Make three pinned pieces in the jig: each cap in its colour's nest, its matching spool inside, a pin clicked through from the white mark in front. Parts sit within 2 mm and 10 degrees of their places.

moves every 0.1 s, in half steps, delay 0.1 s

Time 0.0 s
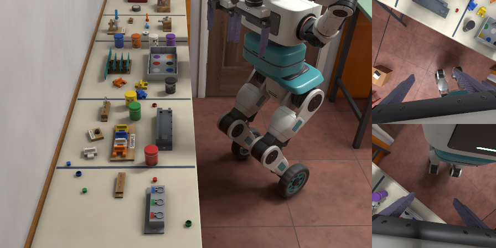C537 R539710690500600500558500419128e497656751 L560687613500600500442500581128e633634599

hold
B500500504
B502500514
B504500529
B506500543
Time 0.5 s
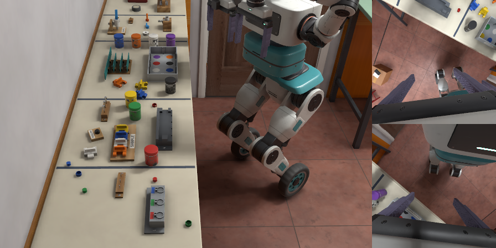C537 R539710686500600500562500421128e495656746 L564687610500600500438500579128e637634599

R501500498 L501500498 B507500554
R501500498 L503500500 B508501562
B508501569
L501500498 B509501573
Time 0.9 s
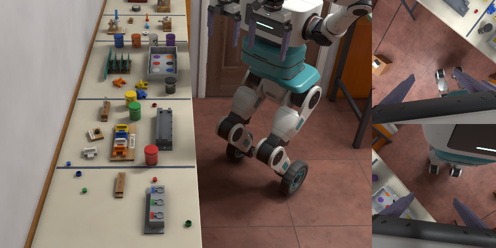C537 R543710671500600500575500434128e488656721 L580687601500600500425500566128e654634603

B509500573
B509500570
R500500500 B508501565
B507501557
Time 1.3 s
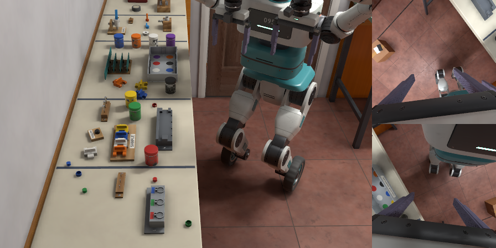C537 R549710654500600500587500451128e485656692 L601687593500600500413500548128e673634612

B505500546
B504500533
B503500519
R499500502 L498500499
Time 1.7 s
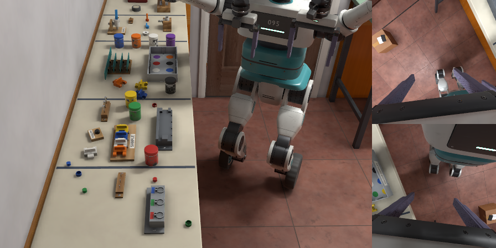C537 R554710647500600500592500461128e487656677 L612687592500600500408500539128e682634617

L497500500
hold
hold
hold
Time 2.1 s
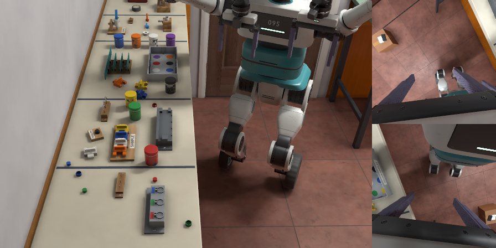C537 R554710647500600500592500461128e486656677 L612687592500600500408500539128e681634617

R488502496500502500460
R472506487500506500460
R450512475500520500460
R430516466500538500500
R416518460500556500460
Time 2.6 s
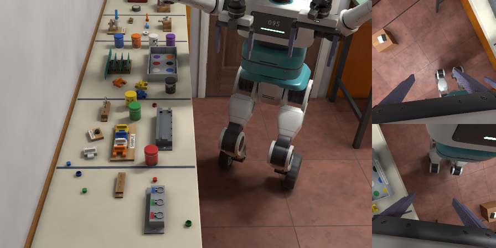C537 R546712643500600500587500451100e482660682 L612687592500600500408500539128e681634617

R410520458500568500460
R407520456499572502460e481512536
R407520456500574503460
R409518457499574502478
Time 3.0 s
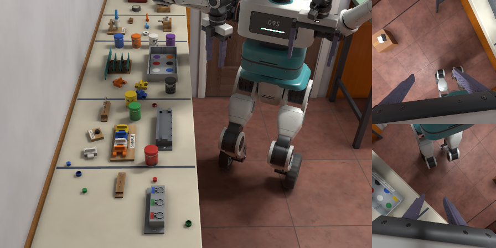C537 R527716634501600500553500415039e477664689 L612687592500600500408500539128e681634617

R407520456499574502500
R407520456499574502500
R409520457499574502500
R410518455499574502500
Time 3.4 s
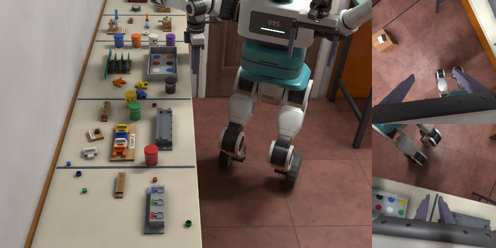C537 R509720626501600501506500400028e475667691 L612687592500600500408500539128e681634617

R408520454499574502500e503502490
R408520454499572502500
R410520455499572502500
R416532458499572502500
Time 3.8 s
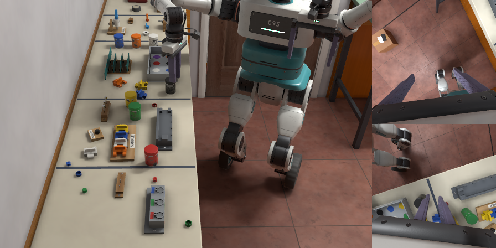C537 R486725615501600500446501416028e476669688 L612687592500600500408500539128e681634617

R425548460500566503500
R444564470499548504500
R467572481497526503500
R485558490497510500500
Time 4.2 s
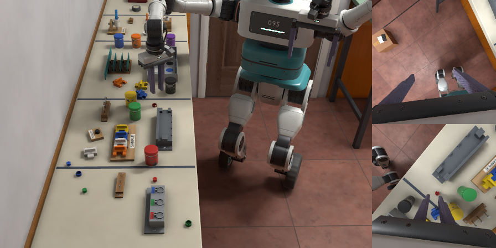C537 R473735609500600501417501444028e477673683 L612687592500600500408500539128e681634617

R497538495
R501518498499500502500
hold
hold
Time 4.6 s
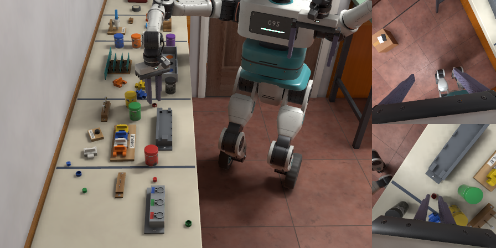C537 R471744607500600500415500448028e476677682 L612687592500600500408500539128e681634617

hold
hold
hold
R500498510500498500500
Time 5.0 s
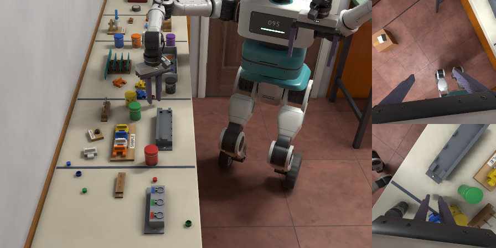C537 R471744607500600500415500448028e476677683 L612687592500600500408500539128e681634617

R497496526500496500500
R493494546500490500500
R493496559500488500500e481494559
R495502550501490498500
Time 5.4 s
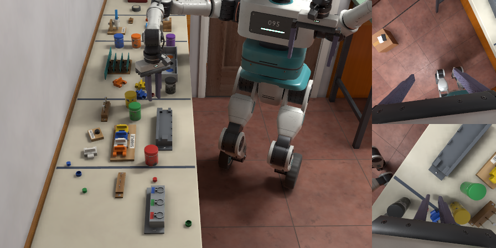C537 R470743613499600500417499445028e474677688 L612687592500600500408500539128e681634617

R498506532
R499506514
hold
R500500500500500500500
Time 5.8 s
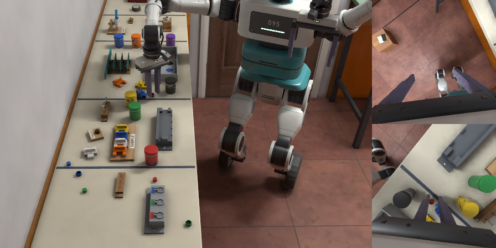C537 R469744621500600500419500441028e472677696 L612687592500600500408500539128e681634617

R500500500
hold
R499500502500498500496
R499502507500492500500
R500504513500484500500
R500510516500476500500
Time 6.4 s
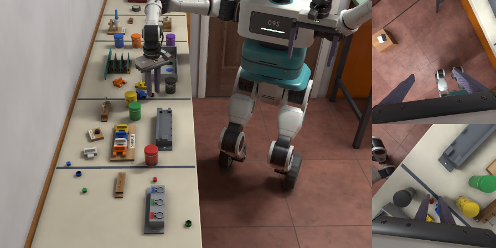C537 R469744622500600500422500437024e471677697 L612687592500600500408500539128e681634617

R499518514500476500500
R500520510500484500500
R499516504
hold
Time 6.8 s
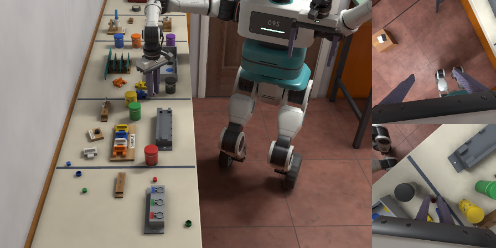C537 R469748624500600500432500427024e471679700 L612687592500600500408500539128e681634617

hold
R500500500
hold
R500500500500500500489
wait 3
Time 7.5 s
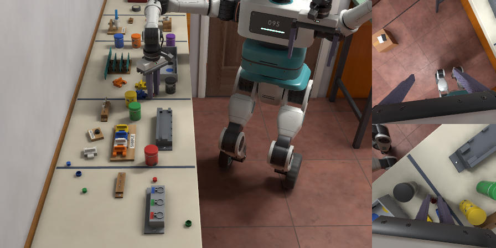C537 R469748624500600500432500427022e471679700 L612687592500600500408500539128e681634617

hold
hold
R500498500
R500486500
R500466500
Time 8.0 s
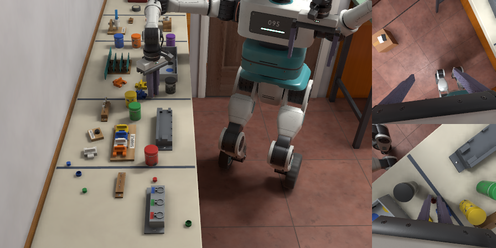C537 R469747624500600500432500427018e471679700 L612687592500600500408500539128e681634617

R500438500
R500414500
R501398498
R501398498
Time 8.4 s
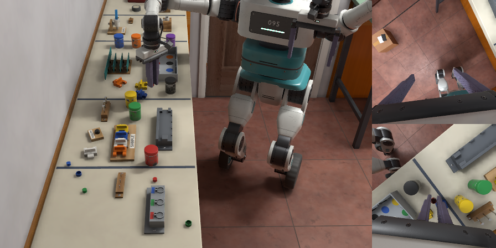C537 R469730624500600499432499427018e472673699 L612687592500600500408500539128e681634617

R500434500e509470489
R500476500
R499510502
R500526500
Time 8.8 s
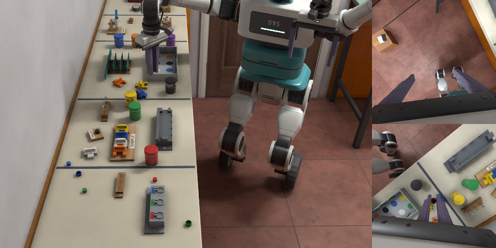C537 R469722624500600500432500427018e473670698 L612687592500600500408500539128e681634617

R500522500
hold
hold
hold
B504500502
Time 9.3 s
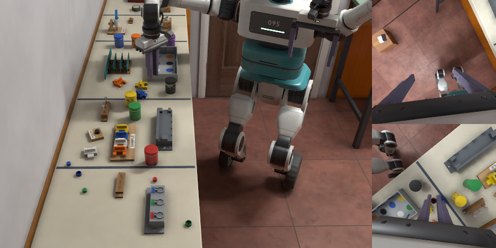C537 R469725624500600500432500427018e472671698 L612687592500600500408500539128e681634617

B514500507
B529500514
B543501520
B552501525
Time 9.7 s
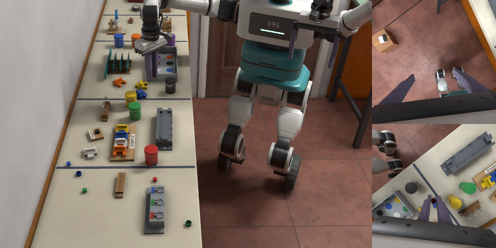C537 R468724616500600499433499426018e470671690 L612686587500600500407500537128e681634613

B557501528
B557501528
B552502525
R500500500 B543501521
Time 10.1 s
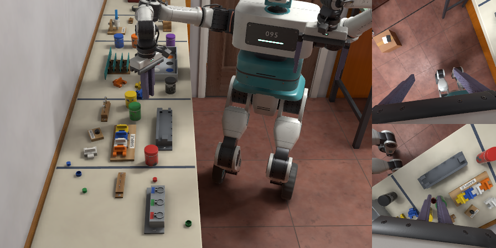C537 R467725578500600500440500420018e462671649 L613687562500600500404500528128e679634593

B531501515
B516500508
B507500502
B511500500
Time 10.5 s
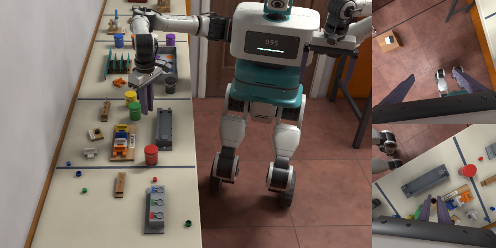C537 R468725562500600500443500418018e460671636 L614687551500600500403500525128e679634587

B524500500
B539500501
B550500502
B557500502
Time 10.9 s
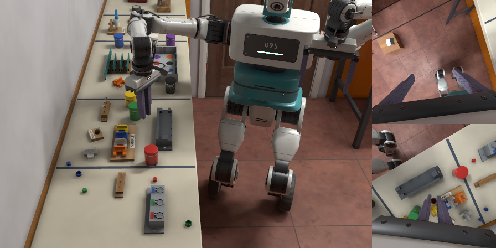C537 R465724551500600499443499418018e457671621 L611687540500600500403500525128e675634573

B562500502
B564500502
B562500502
B558500502
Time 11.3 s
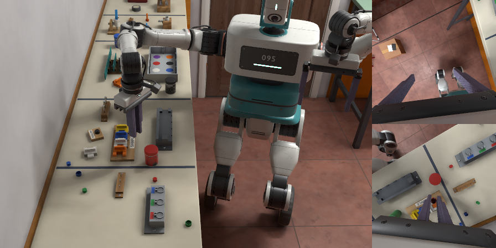C537 R460725527500600500444500417018e452671601 L606687517500600500403500524128e671634553

B551500502
B542500502
B531500501
R500498503 B518500500
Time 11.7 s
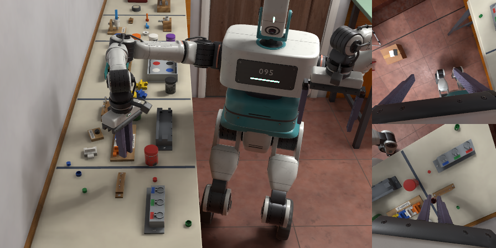C537 R455725502500600500444500417018e446671575 L601687493500600500403500523128e665634529

hold
hold
hold
hold
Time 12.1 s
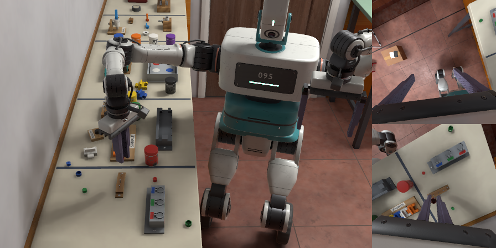C537 R454725500500600500444500417018e445671573 L600687491500600500403500523128e664634527

hold
hold
R508502491500498500500
R518506478499494502500
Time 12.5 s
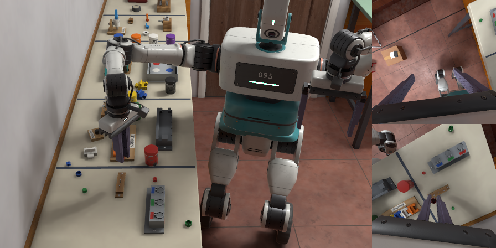C537 R454725500500600500444500417018e445671574 L600687491500600500403500523128e664634528

R533510460501482506500
R545512444501470508500
R554514430501460511500
R558516426501454511500
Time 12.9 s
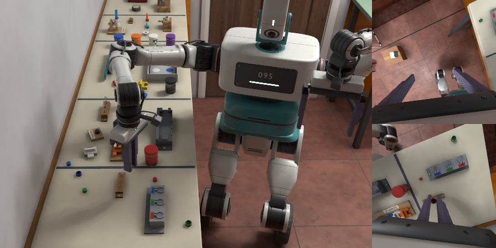C537 R463727488494600500463498407018e452670561 L600687491500600500403500523128e664634527

R559516424502450510500
R560518425504450511500
R559518424504452514500
R558518426506454512500
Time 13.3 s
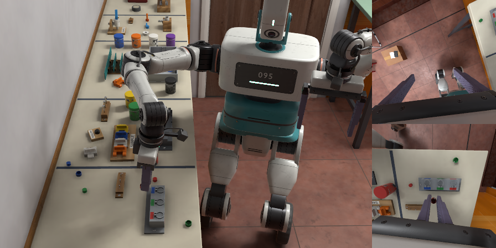C537 R475731474487599500495500400018e462670548 L600687491500600500403500523128e664634527

R554522430504464508500
R549526439502474507500
R531524461499486504500
R514520480
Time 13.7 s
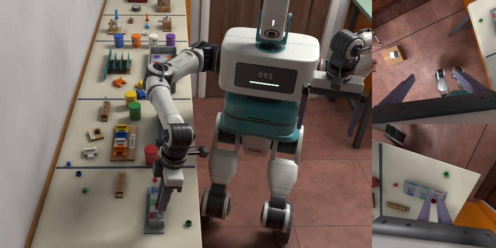C537 R486736460481598500519504402018e480673534 L600687491500600500403500523128e664634527

R503512493
R503506497500500500500
hold
hold
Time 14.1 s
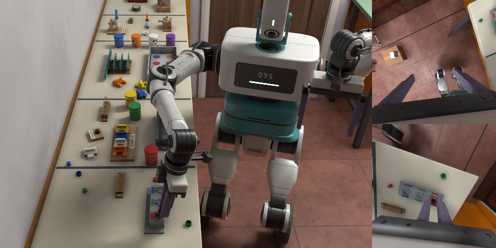C537 R487738458480598499520503402018e483675532 L600687491500600500403500523128e664634527

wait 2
R497500500
R494504501
R494506501501500506500
R498506499500498510500
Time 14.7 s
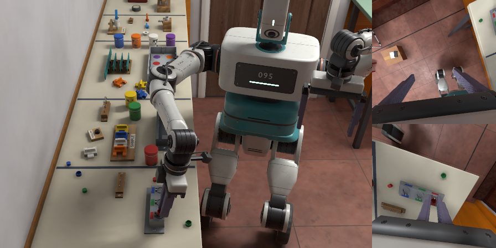C537 R486738458480598499520503402018e483675532 L600687491500600500403500523128e664634527

R500506500499500504500
R502504501501500493500
R500502500501500480500
R498500499501500473500
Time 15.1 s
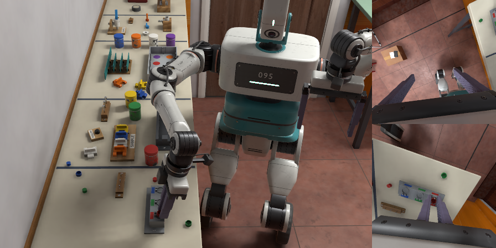C537 R486739458481598499521503402018e482675532 L600687491500600500403500523128e664634527

R500500500501500473500
R499500502500500477500
R499500502500500487500
R500500500
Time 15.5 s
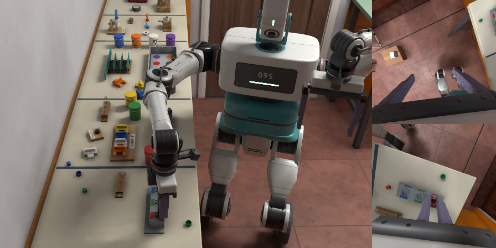C537 R486739458498600500521500402018e480677533 L600687491500600500403500523128e664634527

R500500500500500500500
hold
hold
R500502500
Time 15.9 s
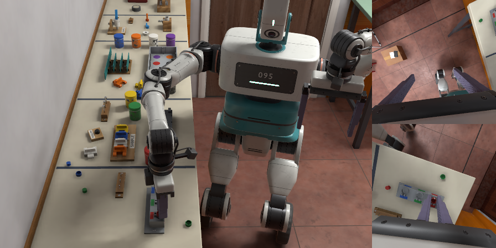C537 R486739458500600499521499402018e479677533 L600687491500600500403500523128e664634527

R500504500500500500510
R500504500500500500508
hold
hold
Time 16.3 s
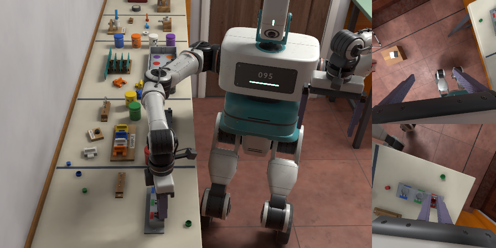C537 R486740458500600499521499402019e479678533 L600687491500600500403500523128e664634527

hold
hold
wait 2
R499488507
R499478517500500503500
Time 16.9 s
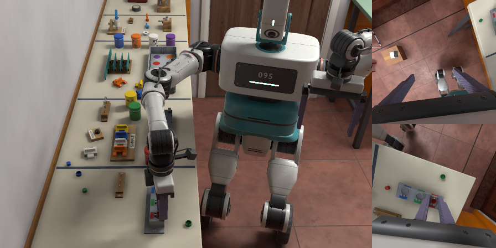C537 R486739459500600499521500402026e479677534 L600687491500600500403500523128e664634527

R498476540501502511500
R495482563499506520500e446468541
R491488581498508532500e445464548
R488492591496512543500e460464543
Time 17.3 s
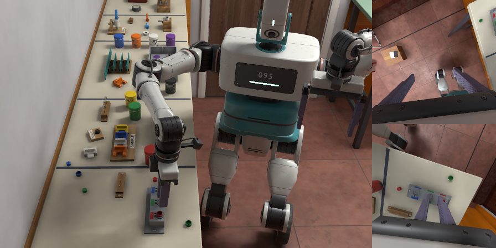C537 R485735468488599499518501402026e471673539 L600687491500600500403500523128e664634527

R489496596495514550500e478466531
R487498602494514555500e493468518
R488506601494512555500e512460507
R489524589493512546500e522470495
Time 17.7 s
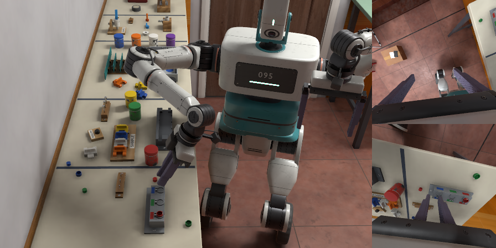C537 R483735492448585497507501400026e466663547 L600687491500600500403500523128e664634527

R493538566496508533500
R495540535500504516500
R498532512
hold
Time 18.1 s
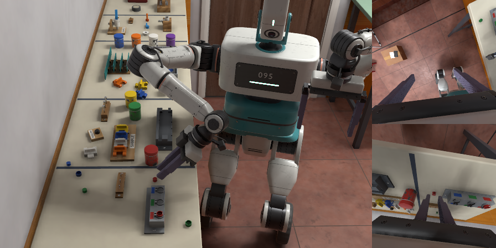C537 R482742501436576497504499400026e468663545 L600687491500600500403500523128e664634527

hold
hold
R502500501500490500500
R500498503500478500500
R501498506501464498500
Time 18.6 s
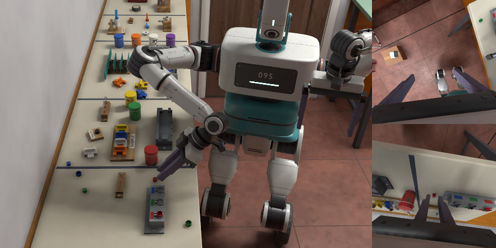C537 R482743502436577494509500400026e467663546 L600687491500600500403500523128e664634527

R502500507501452498500
R503502505500458500500
R502502504499472502500
R500502503500486500500
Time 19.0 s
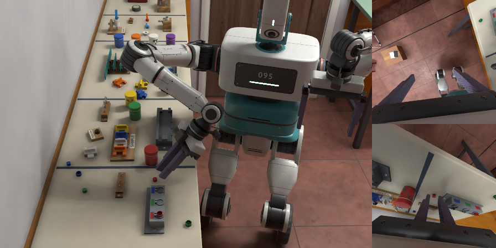C537 R482743503441577476538500407026e461662553 L600687491500600500403500523128e664634527

R500502500500496500500
R500500500
hold
hold
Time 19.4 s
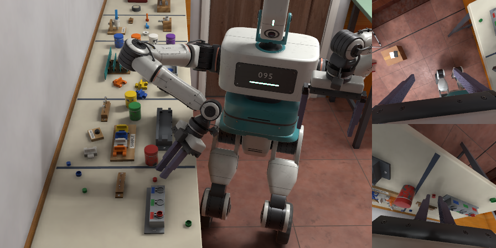C537 R482743503441576473541500409026e460663553 L600687491500600500403500523128e664634527

hold
R496502499503500493500
R493504497507500485500
R491506495514500470500
R491506495520500457500
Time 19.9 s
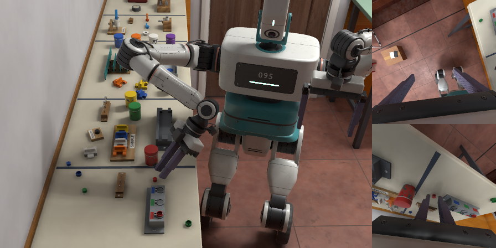C537 R481744503448582476541500409026e456664559 L600687491500600500403500523128e664634527

R491506495523500449500
R493508497524500445500
R493508497523500449500
R493508497518500458500
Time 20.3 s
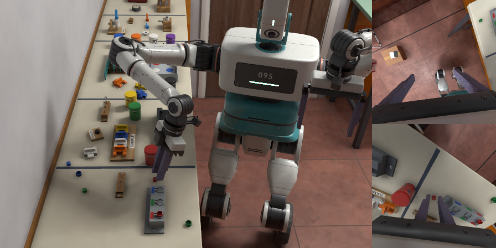C537 R480745502478597490541500409026e449668567 L600687491500600500403500523128e665634527

R494510498511498473500
R494512498504498488500e499502502
R497508497e501496498
hold
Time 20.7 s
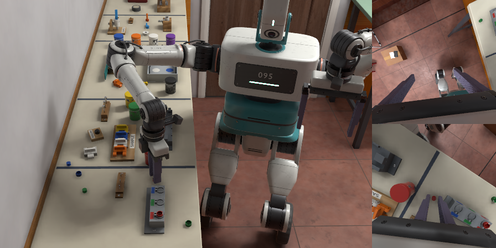C537 R478747501500600500542500409026e447671569 L600687491500600500403500523128e664634527

hold
hold
R499500502500502500483
hold
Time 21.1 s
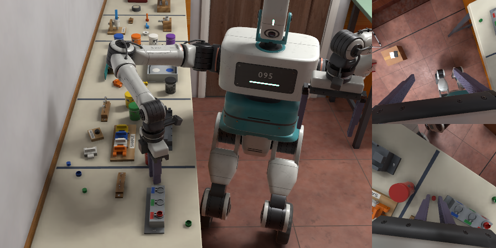C537 R478748501500600500541500409026e447672569 L600687491500600500403500523128e665634527

R500500500500500500500
hold
hold
hold
R500492500
